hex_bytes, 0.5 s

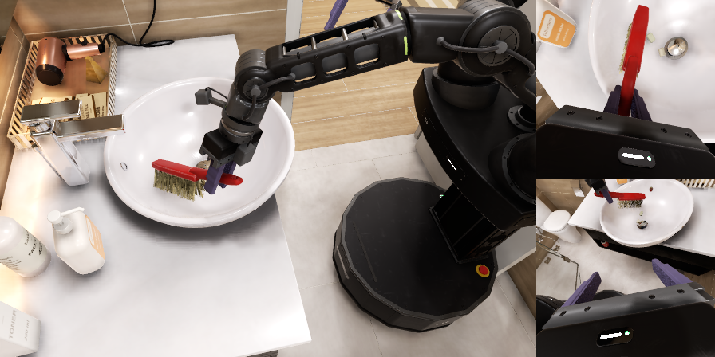R 201 518 761, -44 74 -51, -71 6 70, 110. L -95 633 419, -32 93 -17, 63 34 70, 22. Camera 1535, 2 82 56, 100 -2 0

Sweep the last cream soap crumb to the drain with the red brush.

8008008008008008000008147747FC7EA7F58F5FFF
